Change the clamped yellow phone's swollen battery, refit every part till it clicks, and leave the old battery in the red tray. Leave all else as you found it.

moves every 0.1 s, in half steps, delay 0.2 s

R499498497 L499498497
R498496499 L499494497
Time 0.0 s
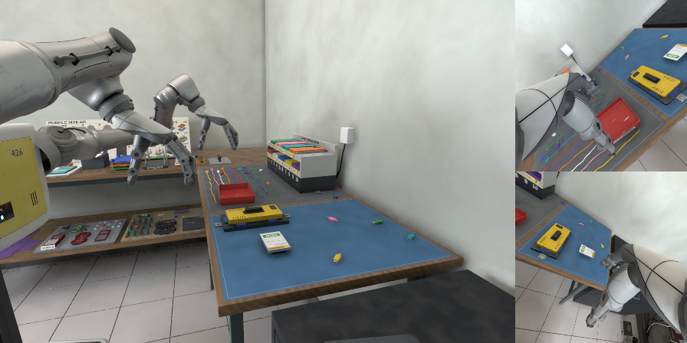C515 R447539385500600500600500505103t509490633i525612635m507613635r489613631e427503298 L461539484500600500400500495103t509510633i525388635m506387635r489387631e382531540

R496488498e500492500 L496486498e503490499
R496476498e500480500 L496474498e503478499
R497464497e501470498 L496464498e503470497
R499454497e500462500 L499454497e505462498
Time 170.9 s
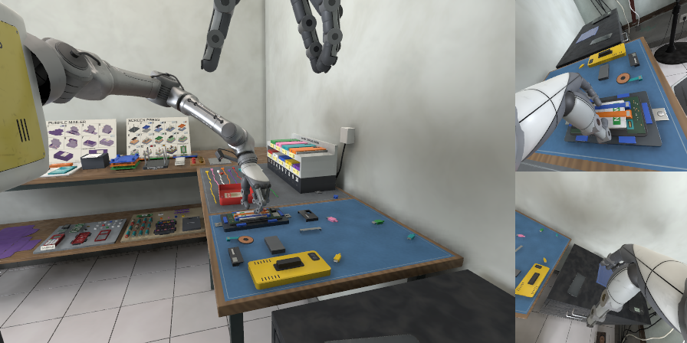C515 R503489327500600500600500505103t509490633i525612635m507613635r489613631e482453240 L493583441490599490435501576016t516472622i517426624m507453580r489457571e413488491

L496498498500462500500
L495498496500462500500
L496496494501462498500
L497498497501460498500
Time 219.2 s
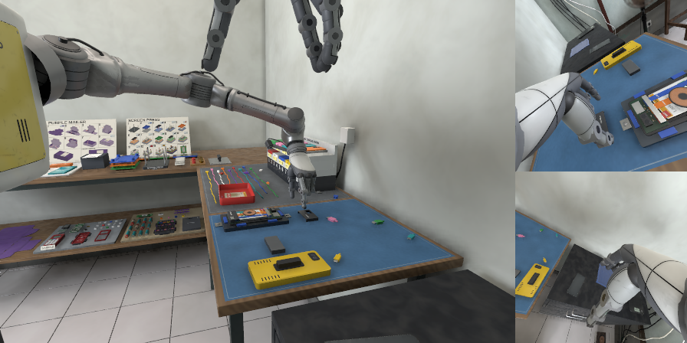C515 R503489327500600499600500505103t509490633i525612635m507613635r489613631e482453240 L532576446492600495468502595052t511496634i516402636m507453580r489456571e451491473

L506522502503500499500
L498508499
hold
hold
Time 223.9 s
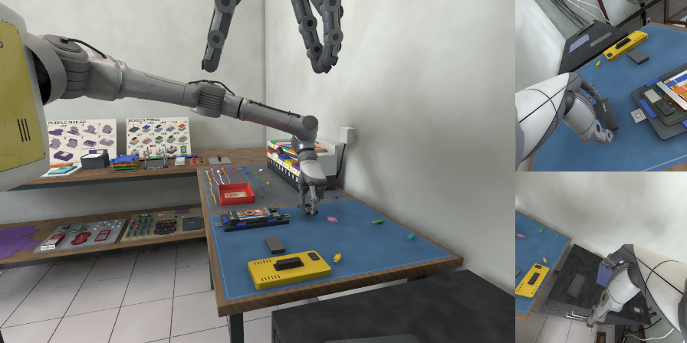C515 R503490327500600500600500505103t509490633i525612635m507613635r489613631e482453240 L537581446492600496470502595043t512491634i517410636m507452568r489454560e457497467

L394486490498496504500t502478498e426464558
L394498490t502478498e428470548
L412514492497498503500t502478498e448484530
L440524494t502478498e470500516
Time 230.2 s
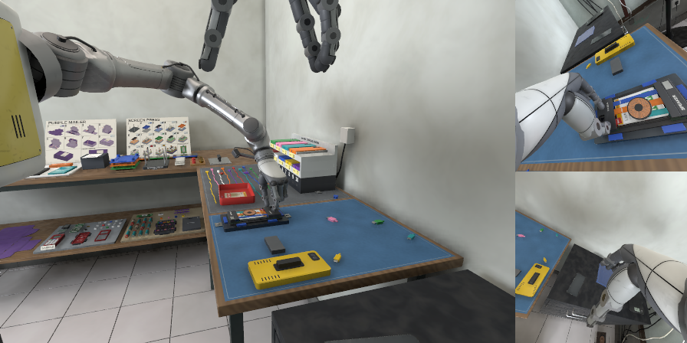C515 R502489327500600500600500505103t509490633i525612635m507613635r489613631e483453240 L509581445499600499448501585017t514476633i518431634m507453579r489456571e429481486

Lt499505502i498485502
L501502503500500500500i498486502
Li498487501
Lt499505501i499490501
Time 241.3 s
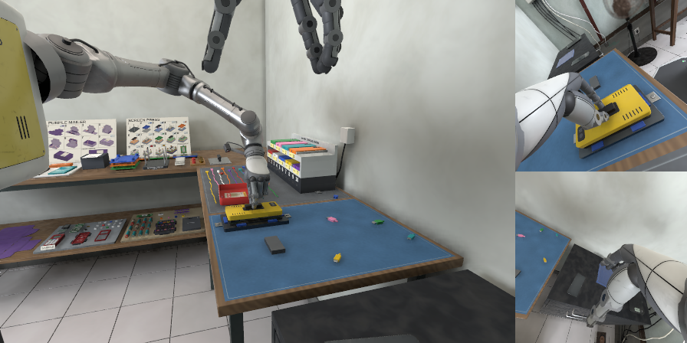C515 R503490327500600500600500505103t509490633i525612635m507613635r489613631e482453240 L494578442494600494472504596000t517457634i517431635m507452568r489454560e424479488

Lt505466482
Lt505466482
Lt505466482
L498502499t505466482
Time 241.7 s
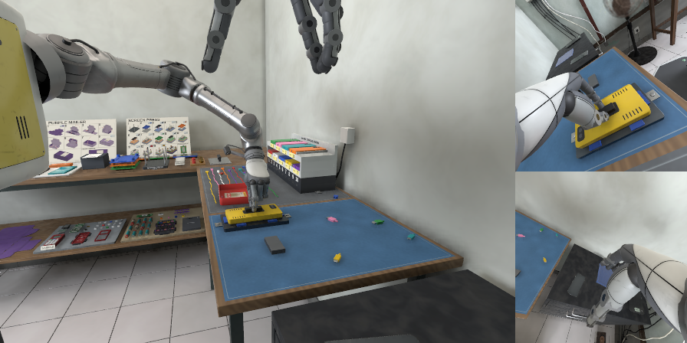C515 R503490327500600500600500505103t509490633i525612635m507613635r489613631e483453240 L494580442494600494472504596000t517456634i517431635m507452568r489454560e424480488

L498506499t505466482
L496508498t504466483
L496512498t505466483
L496514498t505466483
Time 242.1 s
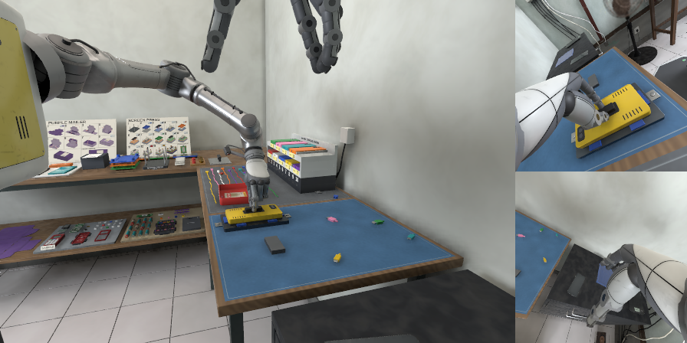C515 R503490327500600500600500505103t509490633i525612635m507613635r489613631e483453240 L494580442494600494472505596000t517456634i517431635m507452568r489454560e424480488

L496518498t505466483
L496520500t504465481i506536483
L496524500t504465481
L496528500t504465481
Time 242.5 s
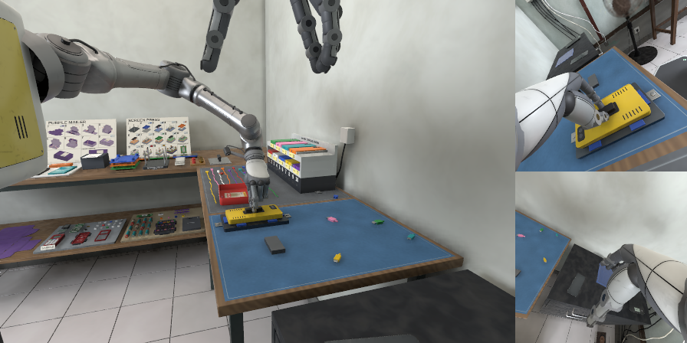C515 R503490327500600500600500505103t509490633i525612635m507613635r489613631e483453240 L494580442495600494472505596000t517456634i517431635m507452568r489454560e425481488

L496530500t504465481
Lt504465481
Lt504465481
L496522500t504465481
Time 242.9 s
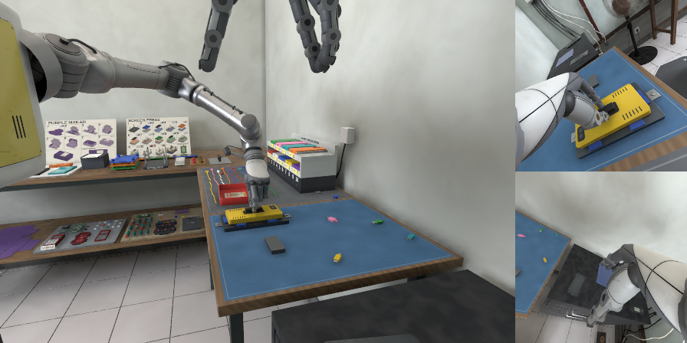C515 R502489327500600500600500505103t509490633i525612635m507613635r489613631e483453240 L494580442495600494472505596000t517456634i517431635m507452568r489454560e425481488

L496512500t504465481
L496504498t504465481
L496498498t504465481
Lt504465481
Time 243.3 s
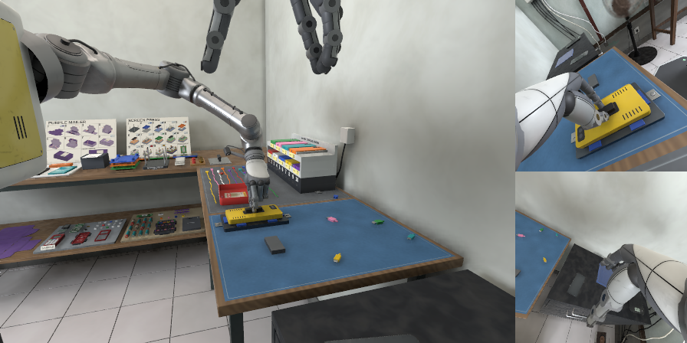C515 R503490327500600500600500505103t509490633i525612635m507613635r489613631e483453240 L494580442494600493472505596000t517456634i517431635m507452568r489454560e425481488

L496498498t504465481
Lt504465481
Lt504465481
Lt503473487i505528488
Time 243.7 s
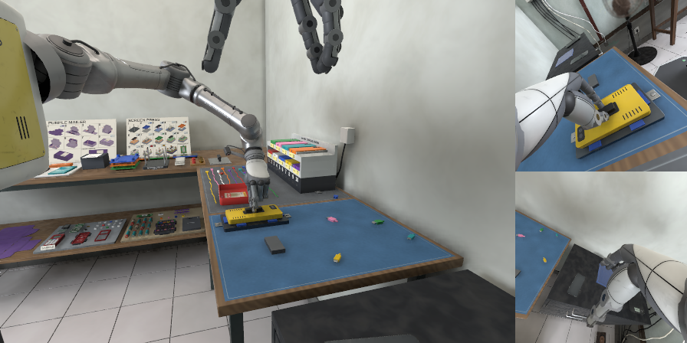C515 R503490327500600500600500505103t509490633i525612635m507613635r489613631e483453240 L494580442494600494472505596000t517456634i517431635m507452568r489454560e424481488

Lt501490496i501510497
Lt500501500i501500500
Li501500500
Lt500501500i501500500
Li500500499
Lt500503500i500498500
Lt499510500i500494500m500501504r500501503
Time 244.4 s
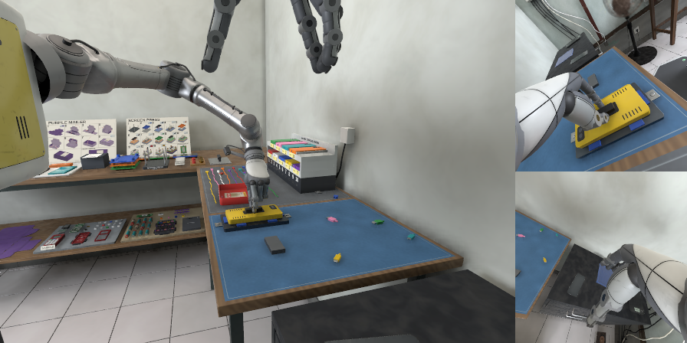C515 R503490327500600500600500505103t509490633i525612635m507613635r489613631e483453240 L494580442494600494472504596002t517458634i517428635m507452568r489454560e424481488

Lt497519500i500489500m500501507r500502506
Lt496524499i500489500m500502508r500503507
Lt496526499i500489500m499500507r500502507
Lt496524498i499490500m499500505
Lt497516499i499489500r500500503
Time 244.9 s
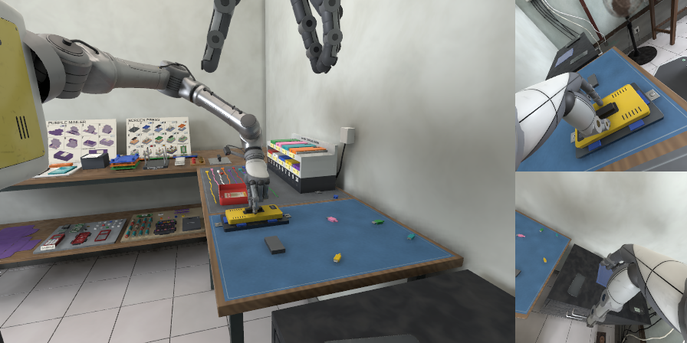C515 R503490327500600500600500505103t509490633i525612635m507613635r489613631e483453240 L494580442494600494472504596022t515474633i517418635m507453574r489456566e424480488

Lt499505501i500489500m500500502
Lt500501502i500489500r500500501
Lt499502501i500490500
Lt499505500i500491500
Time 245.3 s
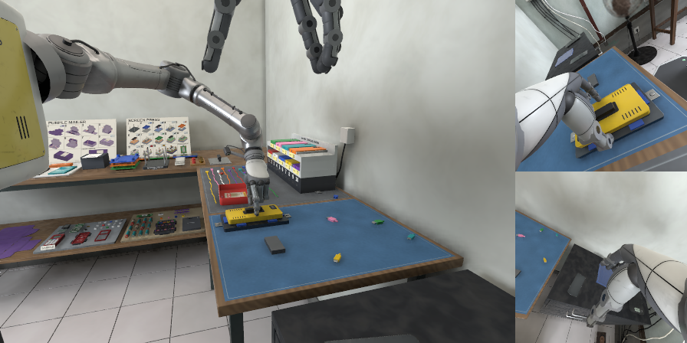C515 R503490327500600500600500505103t509490633i525612635m507613635r489613631e483453240 L494580442494600494472504596052t511497632i516404635m506453579r489457570e424481488

Li500495500
Li500499500
Li500502500
L498496499i500503500
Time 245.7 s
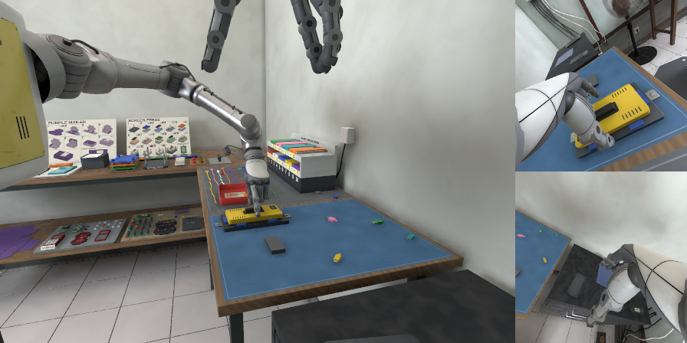C515 R503490327500600500600500505103t509490633i525612635m507613635r489613631e483453240 L494580442494600494472504596061t510500633i516392635m506453580r489457571e424481488

L498494499
L499492497i500502500
L497488497
L499486497
L498482499
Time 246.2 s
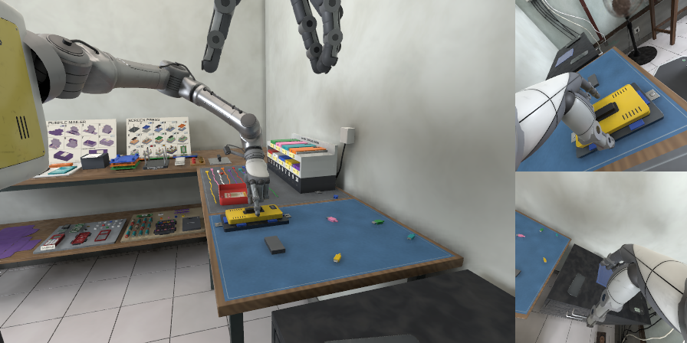C515 R503490327500600500600500505103t509490633i525612635m507613635r489613631e483453240 L494579443494600494472504596060t510501633i516396636m506453580r489457571e424480488

L499480497e505488498
L497470497
L497458497
L490442492
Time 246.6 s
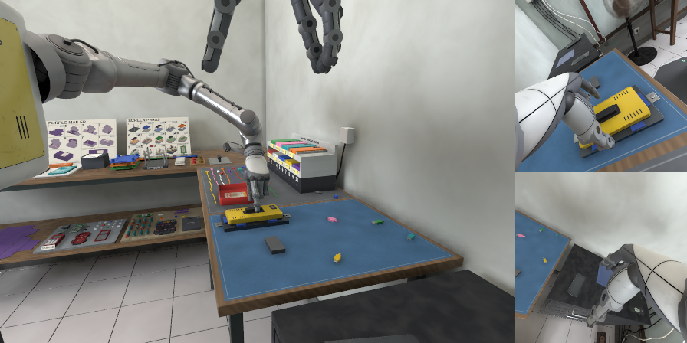C515 R503490327500600500600500505103t509490633i525612635m507613635r489613631e483453240 L494576443494600494472504596060t510501633i516396636m506453580r489457571e423478489

L484430487
L472430478
L464436468
L454446459
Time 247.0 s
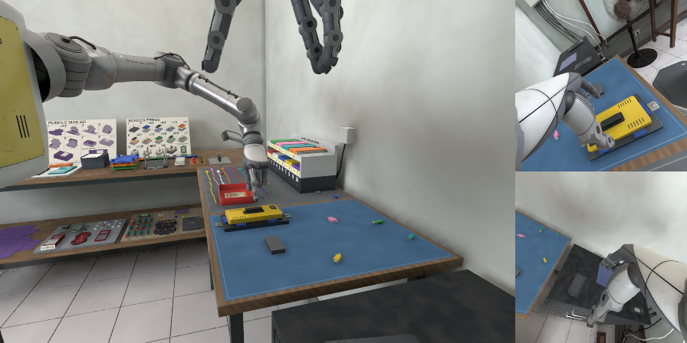C515 R503490327500600500600500505103t509490633i525612635m507613635r489613631e483453240 L493566441494600494472504596060t510501633i516396636m506453580r489457571e419472489

L448454454
L446462454
L449466455
L459474463
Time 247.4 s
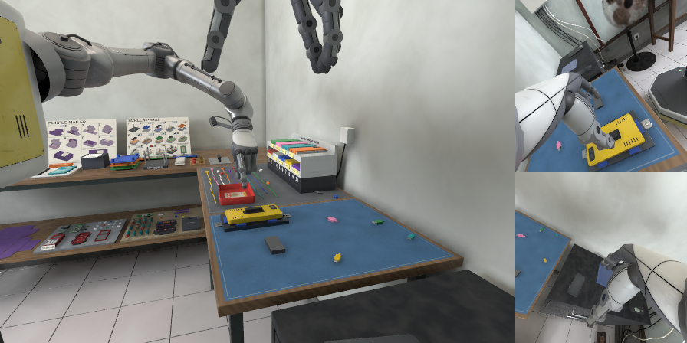C515 R503490327500600500600500505103t509490633i525612635m507613635r489613631e483453240 L484554434495600494472504596060t510501633i516396636m506453580r489457571e411464490

L472480473
L485490485
hold
hold
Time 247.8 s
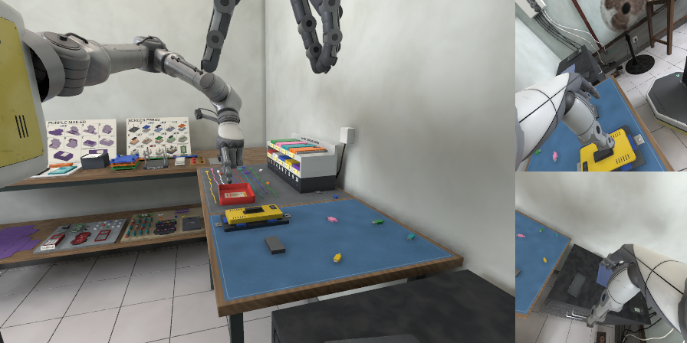C515 R503490327500600500600500505103t509490633i525612635m507613635r489613631e483453240 L476549427494600494472504596060t510501633i516396636m506453580r489457571e406460491

hold
hold
hold
L497496497
hold
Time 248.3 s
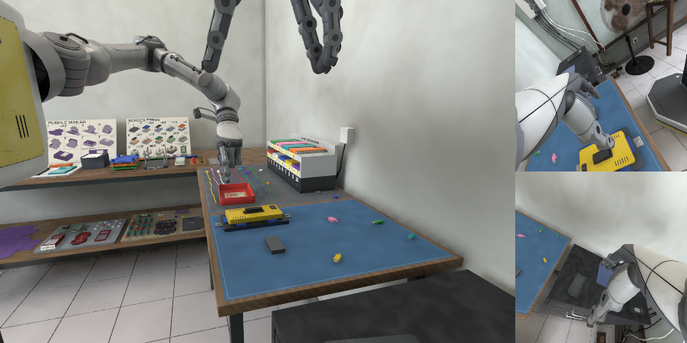C515 R503490327500600500600500505103t509490633i525612635m507613635r489613631e483453240 L475549426494600494472504596060t510501633i516396636m506453580r489457571e405460491

hold
L499498497
hold
hold
hold
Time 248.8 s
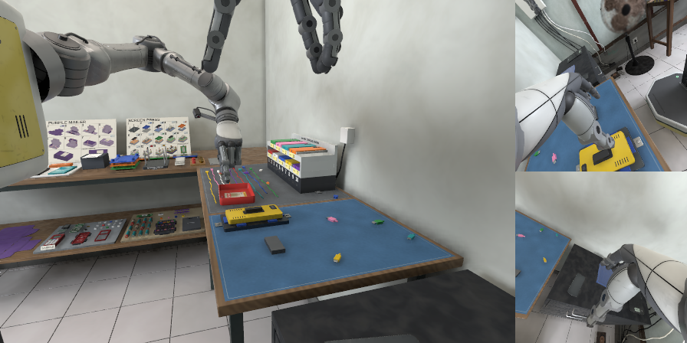C515 R503490327500600500600500505103t509490633i525612635m507613635r489613631e483453240 L475548426494600494472504596060t510501633i516396636m506453580r489457571e405460491

hold
hold
hold
hold
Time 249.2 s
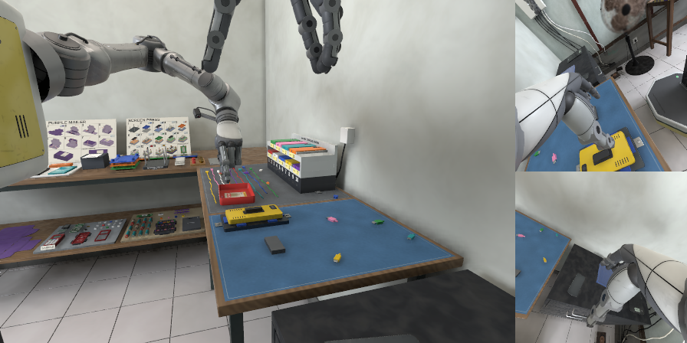C515 R503490327500600500600500505103t509490633i525612635m507613635r489613631e483453240 L475548426494600494472504596060t510501633i516396636m506453580r489457571e406460491

done
